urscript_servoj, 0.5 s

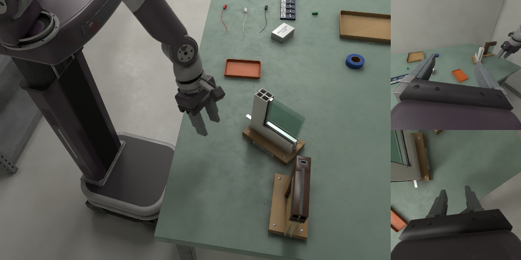R joints -9 9 92 51 143 -15 64, 455 -163 126, 30 -11 -95, -34 -94 1, 43. L joints 91 38 53 111 -108 -78 150, 267 297 273, 94 -35 -7, -35 -92 -14, 94. Torso joints 904. Camera 608 -639 793, -21 55 -81, 95 30 -5
servoj([-0.1541, 0.1514, 1.6064, 0.8902, 2.4872, -0.2625, 1.1199]) # right
rq_move(138) # right
servoj([1.5864, 0.6706, 0.9225, 1.9427, -1.8889, -1.3660, 2.6228]) # left
rq_move(0) # left
set_torso([0.904])

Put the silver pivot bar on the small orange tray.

servoj([-0.4606, 0.5246, 1.4733, 0.5693, 2.1612, -0.4505, 1.7677]) # right
rq_move(149) # right
servoj([1.5864, 0.6723, 0.9004, 1.9663, -1.8895, -1.3653, 2.6199]) # left
set_torso([0.900])
